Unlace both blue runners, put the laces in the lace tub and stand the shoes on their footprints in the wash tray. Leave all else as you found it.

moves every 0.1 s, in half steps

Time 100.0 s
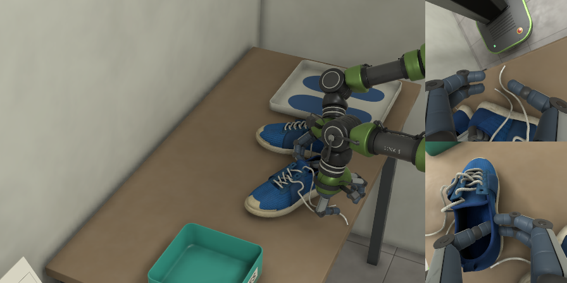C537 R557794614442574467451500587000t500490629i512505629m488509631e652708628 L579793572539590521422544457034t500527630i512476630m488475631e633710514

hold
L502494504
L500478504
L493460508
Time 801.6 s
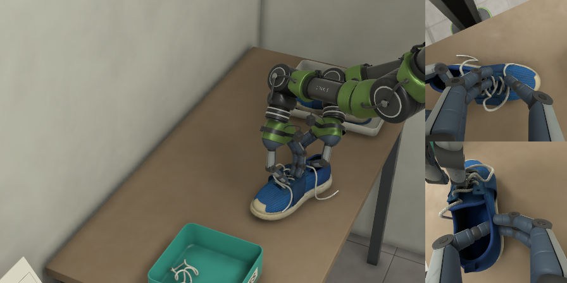C537 R557794615441574467452501588001t500489628i512504628m488509632e652708628 L547783593530592475420510441019t500522645i512486647m488486646e596701555

L490476502
L487468506
L484462509
L482460513
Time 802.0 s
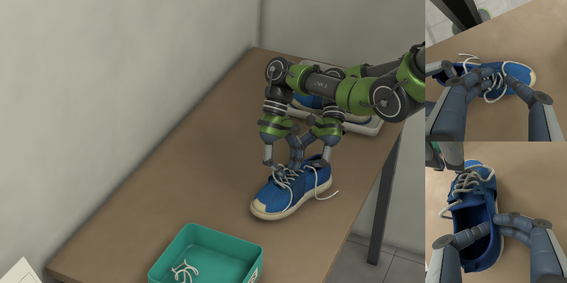C537 R557794615441574467452501588001t500489628i512504628m488509632e652708628 L545779594530592475420510441019t500522645i512486647m488486647e596701555

L485470511
hold
hold
hold
hold
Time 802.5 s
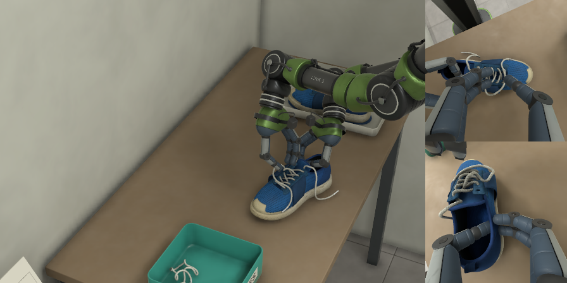C537 R557794615441574467452501588001t500489628i512504628m488509632e652708628 L543776596530592475420510441019t500522645i512486647m488486647e595700556

L516512486
L529526476
L536536473
L529536481
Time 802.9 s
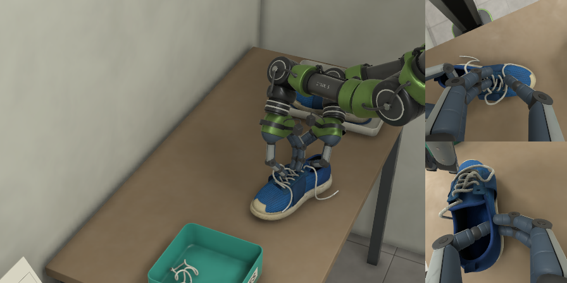C537 R557794615441574467452501588001t500489628i512504628m488509632e652708628 L547779593530592475420510441019t500522645i512486647m488486647e597702554

L520530491
L513524499
L509520500
L505516502
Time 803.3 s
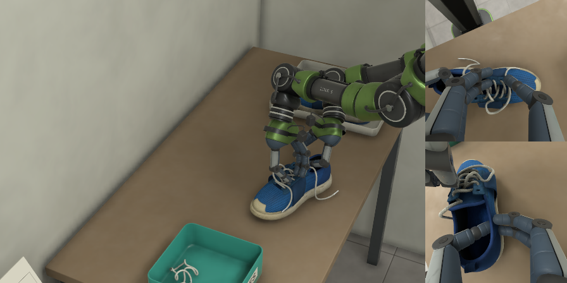C537 R557794615441574467452501588001t500489628i512504628m488509632e652708628 L549783592530592475420510441019t500522645i512486647m488486646e599702553

L504514500
hold
hold
R504510498500500500500
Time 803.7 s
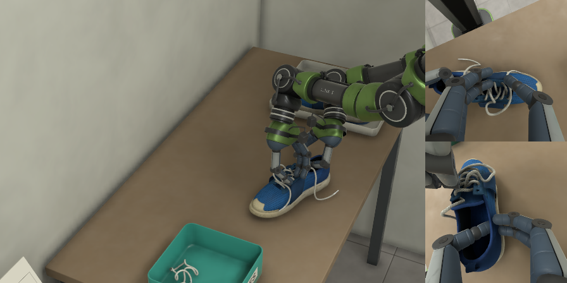C537 R557795615441574468452499588001t500489628i512504628m488509632e652708628 L550784592530592476420511441018t500522645i512486647m488488645e598702553

hold
hold
hold
hold
hold
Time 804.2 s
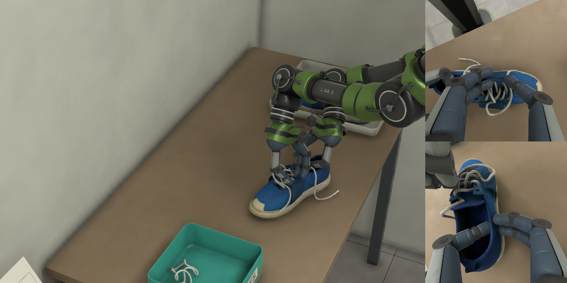C537 R557795615441574468452500588000t500489628i512504628m488509632e652708628 L550784592530592476420511441018t500522645i512486647m488488645e599702553

hold
hold
L499498498
L498488495502500499500
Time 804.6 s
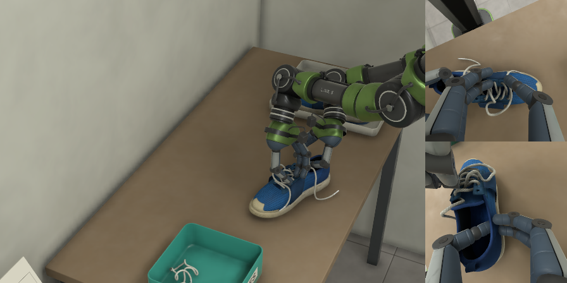C537 R557795615441574468452500588001t500489628i512504628m488509632e652708627 L550783592530592476420511441018t500522645i512486647m488488645e599702553

L496482495510498498500
L497476497518498496500
L496474502526496495500
L496474506533496492500
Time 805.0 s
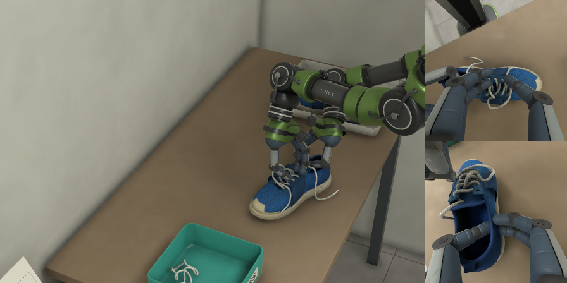C537 R557795615441574468452500588000t500489628i512504628m488509632e653708627 L549780592533593485421518441019t500522645i512486647m488486647e600704549

L495476509537494490500
L493476510538494492500
L496484506528496494500
L497490503
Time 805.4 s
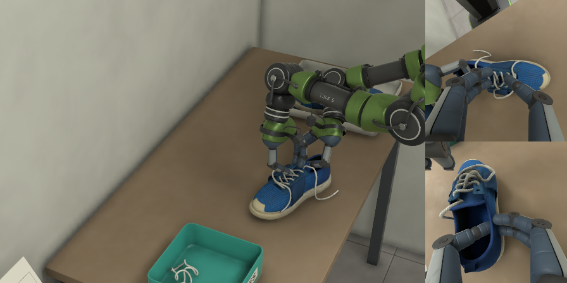C537 R557794615441574468452500588000t500489628i512504628m488509632e652708627 L548777594537593502424531444019t500522645i512486647m488486647e602706543

R505512496
hold
L500498500502500499500
R505512496
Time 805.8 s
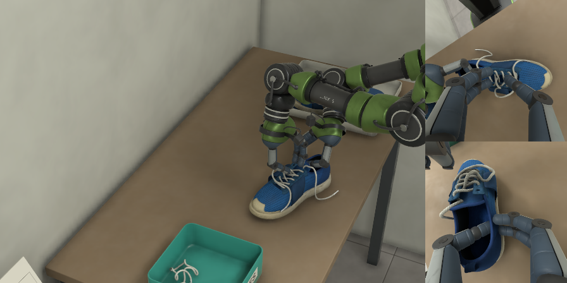C537 R557794615441574468452501588000t500489628i512504628m488509632e652708628 L548776595537593505424534445019t500522645i512486647m488486647e603707543

hold
hold
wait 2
Lt500489500i500505500m500505500
Lt500485499
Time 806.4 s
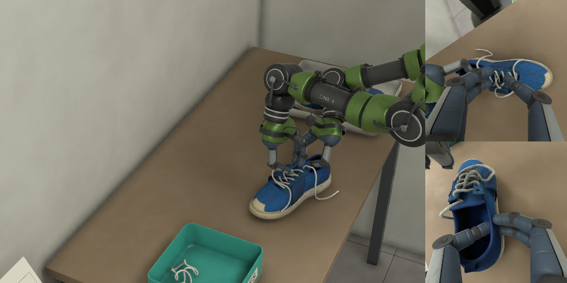C537 R557794615442574467452501588001t500489628i512504628m488509632e652708628 L548776594538593506424534445014t500518645i512487647m488487647e603707542

Lt500484498i500504500
hold
hold
hold
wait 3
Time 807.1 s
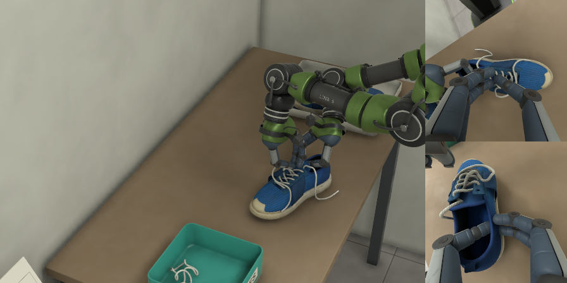C537 R557794615442574467452501588001t500489628i512504628m488509632e652708628 L548776594537593506424534445000t500505643i512490647m488490647e603707542

L505520498505498502500
L509538496511498504500
L512546497511498504500
L511540500508498503500
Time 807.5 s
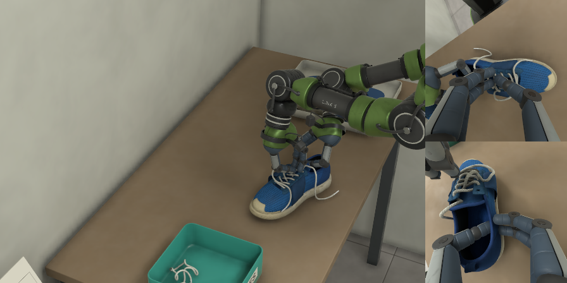C537 R557794615442574467452501588001t500489628i512504628m488509632e652708628 L549781594536593509424535445000t500505643i512490647m488490647e604707541

L510530502
L508522503
L506518504
L505516502
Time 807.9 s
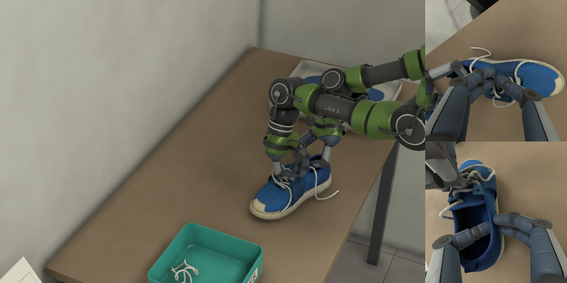C537 R557794615442574467452501588001t500489628i512504628m488509632e652708628 L550785595535593511424536446000t500504643i512490647m488491646e605707541

L505512502m500498501
Lt500502502
Lt500503503m500498501
Lt500505504
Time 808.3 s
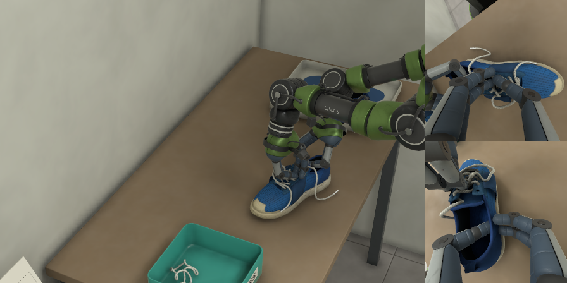C537 R557795615441574468452500588001t500489628i512504628m488510632e652708628 L550785595535593511424535445000t500503642i512490647m488490647e605707541

Lt500507505m500501500
Lt500510505
Lt500511505
Lt500513505
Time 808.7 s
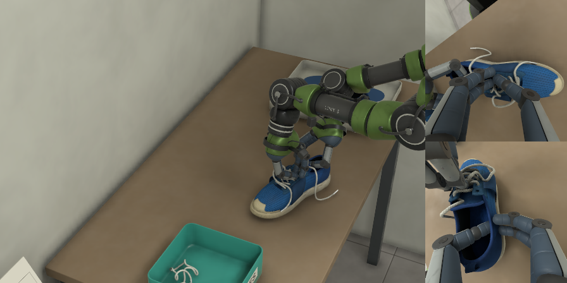C537 R558795615441574468452500588001t500489628i512504628m488510632e652708628 L550785595535593511424535445000t500503644i512490647m488490647e605707541

Lt500514505
Lt500514504
hold
Lt500513503
Lt500512503
Lt500511503
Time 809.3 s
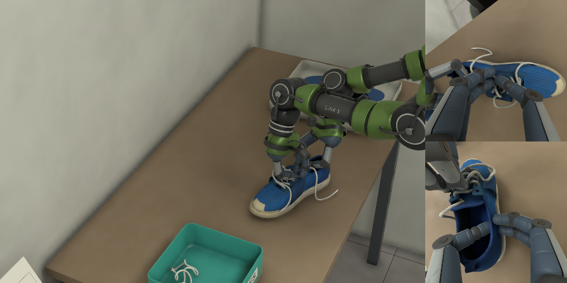C537 R557795615441574468452499588001t500489628i512504628m488510632e652708628 L550785595535593511424536446000t500506643i512490647m488491647e605707541

Lt500509504
Lt500508505
Lt500505506
Lt500503505
Lt500503505
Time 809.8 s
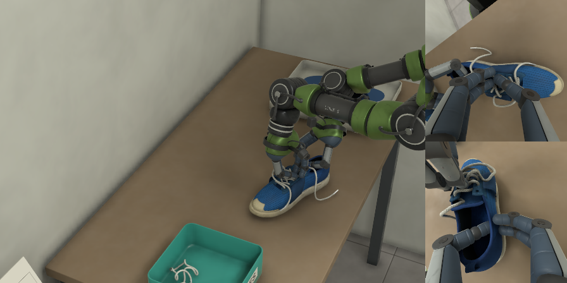C537 R557795615441574468452499588001t500489628i512504628m488510632e652708628 L550785595535593511424535446000t500504645i512490647m488491647e605707541

hold
Lt500506502
Lt500502499i500502500m500510494
Lt500490492
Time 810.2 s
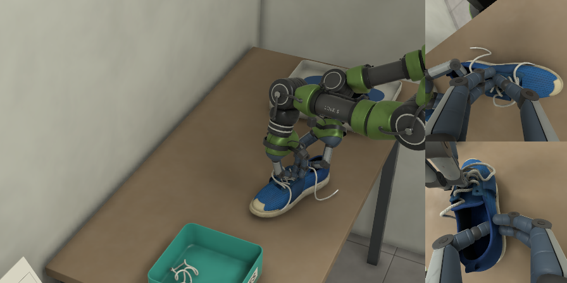C537 R557795615441574468452499588001t500489628i512504628m488510632e652708628 L550785595535593511424535445000t500503644i512491647m488494645e605707541

hold
Lt500491493m500508494
L504504500t500492494m500508495
Lt500493494
hold
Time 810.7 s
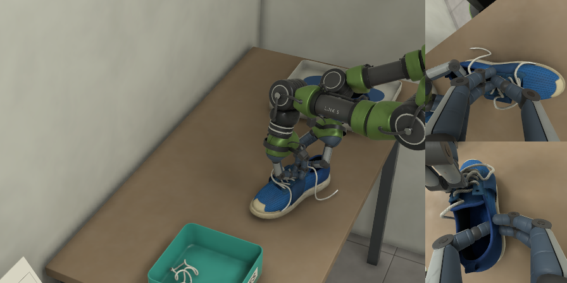C537 R557795615441574468452499588001t500489628i512504628m488510632e653708627 L550786595535593511424536446000t500500640i512492647m488495643e605707541

Li500501500
Li500502500
hold
Li500501500
hold
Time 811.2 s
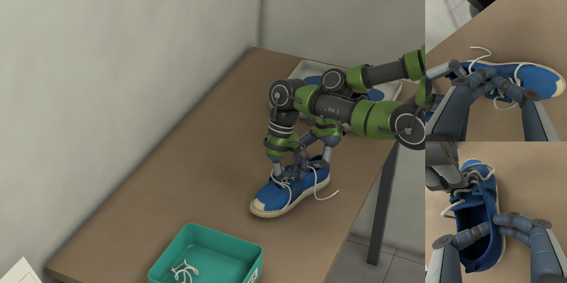C537 R557795615441574468452500588001t500489628i512504628m488510632e652708628 L550786595535593511424536446000t500500639i512492647m488495642e605707541

hold
Li500500499
Li500499499
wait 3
Li500501501
Li500501502
Li500502502
hold
hold
L502502499
L501500497i500499499
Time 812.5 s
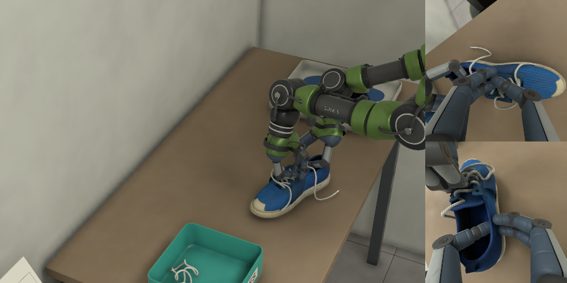C537 R557795615442574467452501588001t500489628i512504628m488510632e652708628 L550786595536593511424536446000t500500639i512493648m488495642e605707541

L500498496i500498498
L498496496i500496498
L498494496i500499499
L497492497
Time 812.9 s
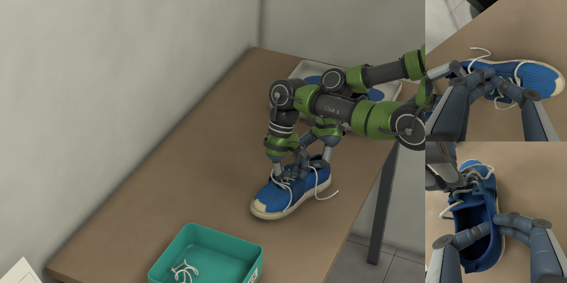C537 R557795615441574468452500588000t500489628i512504628m488510632e652708628 L550785595536593511424536446000t500499639i512490646m488495642e605707541

L497492497i500502501
L497492497
L497492497
L495492498i500501500
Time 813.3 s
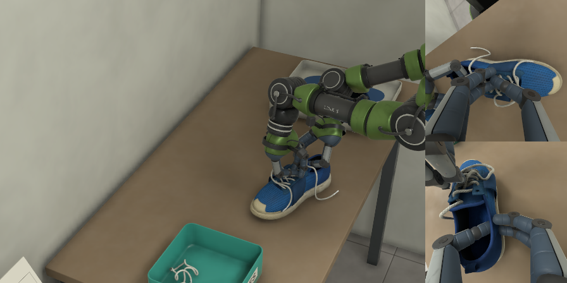C537 R557795615442574467452501588000t500489628i512504628m488510632e652708628 L549784595536593511424536446000t500499639i512491647m488495642e605707540

L492492497
L490490498
L488490499
L487490501
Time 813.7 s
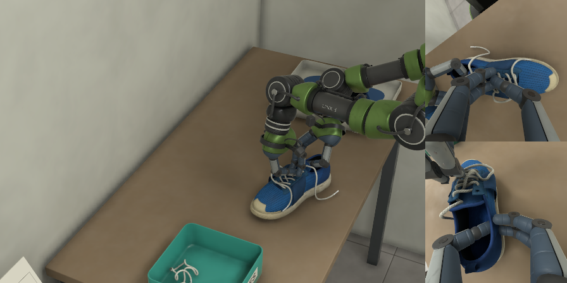C537 R557795615442574467452501588001t500489628i512504628m488510632e652708628 L548783594536593511424536445000t500499639i512491647m488495642e604707541

L487490501
L487492501
L492494501
hold
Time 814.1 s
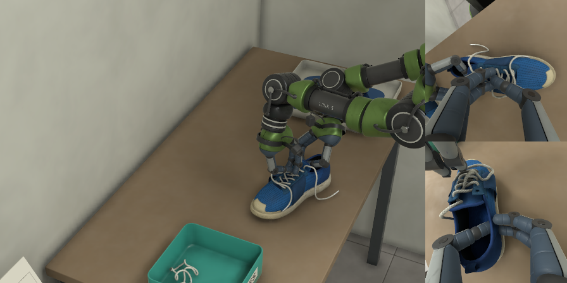C537 R557795615442574467452501588001t500489628i512504628m488510632e652708628 L546782595536593511424536446000t500499639i512491647m488495642e603707542

hold
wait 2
Lt500499501i500491500m500492504
Lt500517507i500491499m500485504
Li500490500m500485504
